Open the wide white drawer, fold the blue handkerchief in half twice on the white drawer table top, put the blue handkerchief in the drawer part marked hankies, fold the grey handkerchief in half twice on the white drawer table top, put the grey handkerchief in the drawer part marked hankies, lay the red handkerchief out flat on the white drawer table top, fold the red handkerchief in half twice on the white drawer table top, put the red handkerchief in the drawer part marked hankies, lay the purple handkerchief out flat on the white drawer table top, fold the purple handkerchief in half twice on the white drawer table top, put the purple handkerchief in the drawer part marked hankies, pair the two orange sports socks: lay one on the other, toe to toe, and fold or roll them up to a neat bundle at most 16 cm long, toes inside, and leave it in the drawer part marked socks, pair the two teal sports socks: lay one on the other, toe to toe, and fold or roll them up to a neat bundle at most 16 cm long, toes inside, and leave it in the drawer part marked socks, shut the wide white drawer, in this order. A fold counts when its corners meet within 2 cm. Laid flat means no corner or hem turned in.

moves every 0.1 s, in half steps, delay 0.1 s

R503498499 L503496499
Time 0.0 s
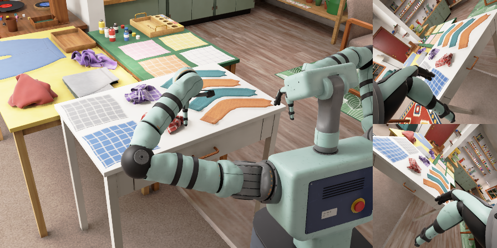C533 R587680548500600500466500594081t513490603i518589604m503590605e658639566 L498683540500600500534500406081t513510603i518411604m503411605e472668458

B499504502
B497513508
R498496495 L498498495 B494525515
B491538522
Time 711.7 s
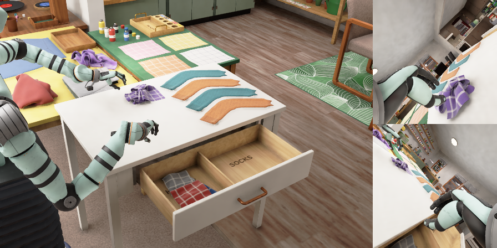C533 R468726571519590539542457580024t513521605i518558606m503557605e404730487 L425732685559578520425562476025t513479604i517442606m503443605e312679663

R442498549512494495500e492502516 L513526533504492493500
R448500541512494495500e499500511 L509528522504490493500
R456502534512492495500e505498507 L508526511502490492500
R464502527509494496500e514494503 L506524501
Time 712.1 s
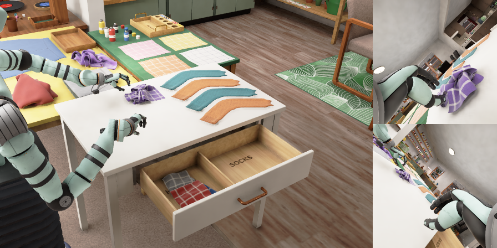C533 R456725582521586547536448578024t513521605i518558606m503557605e398733490 L428739693561575524430566472025t513479604i517442606m503443605e317690659

R472502520506496496500 L504522496502498496500
R479500516506496496500 L502518492
R482500513505496498500 L498518490
R487502509504496497500 L496510489500500500500
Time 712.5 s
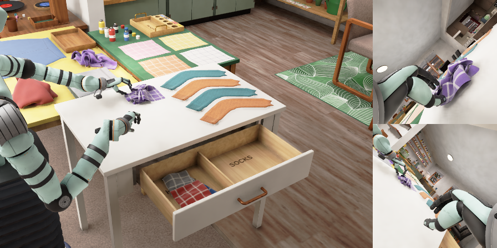C533 R451725587522583552532444576024t513521605i518558606m503557605e396734490 L430745695563574525432568472025t513479604i517442606m503443605e320698655

R492502503 L496504487
hold
L496498485
hold
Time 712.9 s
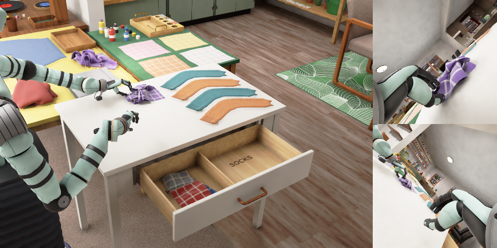C533 R450725588522582553531442576024t513521605i518558606m503557605e396734490 L430747695563574525432568472022t513476604i517442606m503443605e321699654

R498500499 Lt500504501
Lt500505501
Lt500506501
hold
Lt500507501
L493496487
L487498482t500508502
L476498477
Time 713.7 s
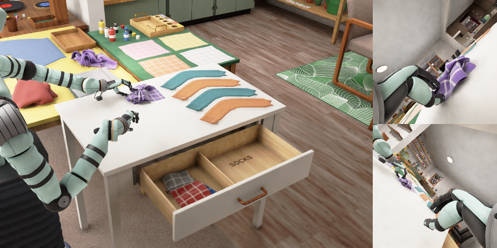C533 R450725588522582553531442576024t513521605i518558606m503557605e396734490 L430747695563574525432568472022t513476604i517442606m503443605e321699654

L466496470499502502500t500509502
L461496465501504503500t500510501
L460498464501504503500t500511501
L460498464
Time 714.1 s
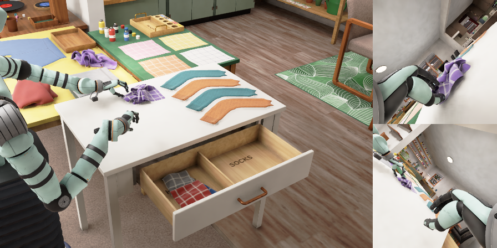C533 R450725588522582553531442576024t513521605i518558606m503557605e396734490 L424747691562574525431567473022t513476604i517442606m503443605e312699655

L461498465499504502500t500511501
L461500465t500511501
L464502464499504502500t500511501
L467502463499506502500t500511501
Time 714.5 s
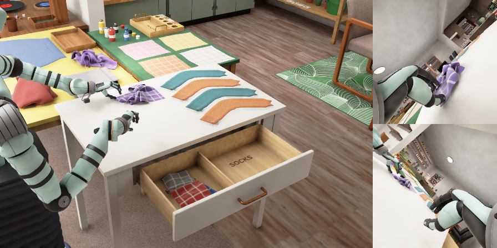C533 R450725588522582553531442576024t513521605i518558606m503557605e396734490 L417747686562575523429566474023t513478604i517442606m503443605e305697657

L467504463499508502500
L467504463499508502500t500511501
L468504462499506502500
L468504462501506503500t500512501
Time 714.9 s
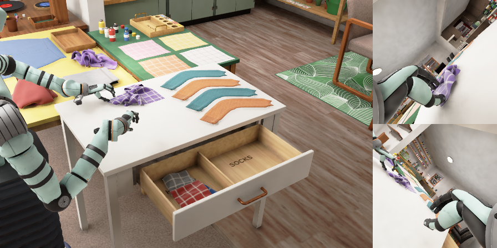C533 R450725588522582553531442576024t513521605i518558606m503557605e396734490 L410747679562576520428565477023t513478604i517442606m503443605e298695657

L470504458498508504500
L470504458499508502500t500512501
L472504457499508502500e500500500
L472506457499508502500e502498501
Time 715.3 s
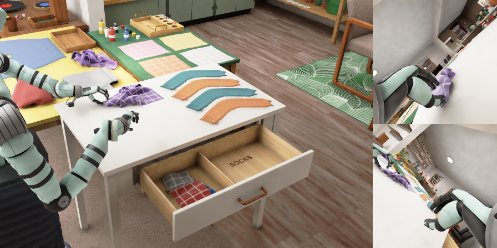C533 R450725588522582553531442576024t513521605i518558606m503557605e396734490 L404746671561577517425564481024t512479604i517442606m503443605e292693657

L474506458499508502500t501511501
L476506459499506502500
L479506456499506502500t502511501
L480506454499508502500
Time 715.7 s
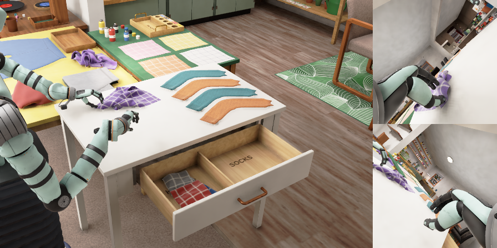C533 R450725588522582553531442576024t513521605i518558606m503557605e396734490 L398746662561578514424563485024t512479604i517442606m503443605e287690657

L480506454499508502500
L483506454497508501500t503511502
L487506451497508501500
L487508451499508502500
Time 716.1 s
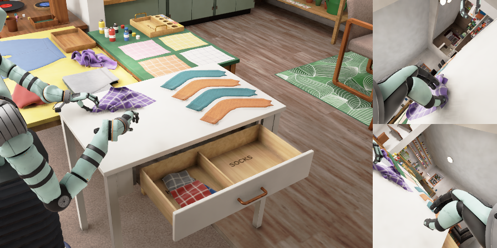C533 R450725588522582553531442576024t513521605i518558606m503557605e396734490 L395746654561578510423562488025t512480604i517442606m503443605e285690657

L487508451499508502500t503510501e517508502
L487508451499508502500t504511501
L484506452499508502500
L481506453499508502500
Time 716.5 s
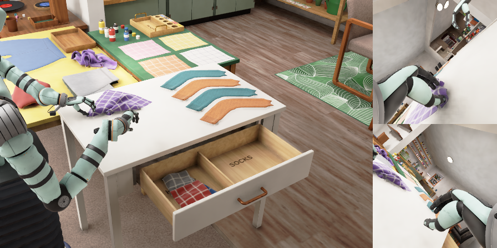C533 R450725588522582553531442576024t513521605i518558606m503557605e396734490 L393746643561579507422562493024t512479605i517442606m503443605e284689657

L480508454499508502500
L478508455497508501500
L475506456497510501500
L474506458500510500500
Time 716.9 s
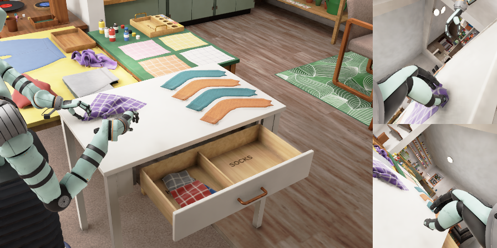C533 R450725588522582553531442576024t513521605i518558606m503557605e396734490 L389746634561579502421561497024t513479605i517442606m503443605e281690656

L474506458500508500500e507508499
L473508460499508502500e506506501
L478508469499506502500t502510500e507508499
L483506476500504500500e509508500
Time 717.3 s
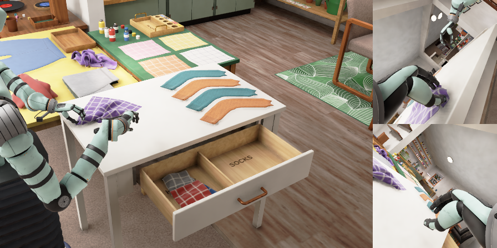C533 R450725588522582553531442576024t513521605i518558606m503557605e396734490 L384746627561579499421561502024t513479605i517442606m503443605e279689655

L489506486
Lt501509501
hold
hold
L496496496
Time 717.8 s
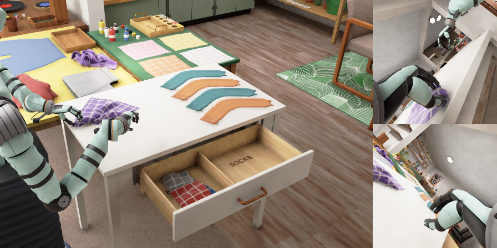C533 R450725588522582553531442576024t513521605i518558606m503557605e396734490 L382746624561579498421561504025t514480604i517442606m503443605e279689655

L496484496t500508501
L497472496
L498462499t499496500
L498458499t499492499
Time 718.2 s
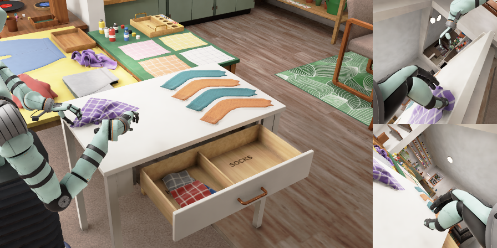C533 R450725588522582553531443576024t513521605i518558606m503557605e396734490 L382743624561579498421561503033t514488605i517442606m503443605e278686656

L499458502
L502460505
L502462510
L502470510
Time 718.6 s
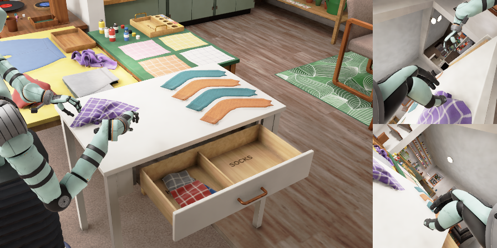C533 R450725588522582553531442576024t513521605i518558606m503557605e396734490 L383733625561579498421561503026t513480604i517442606m503443605e278679658

L501480507
hold
hold
L496502498
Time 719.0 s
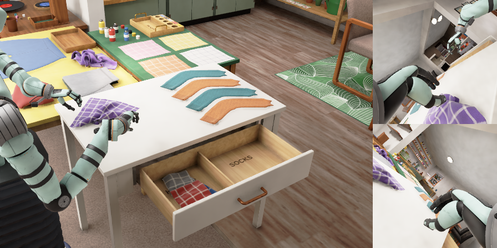C533 R450725588522582553531442576024t513521605i518558606m503557605e396734490 L383728627561579498421561503025t513480604i517442606m503443605e278674659

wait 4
L498502499
hold
L496502498
hold
L496502498
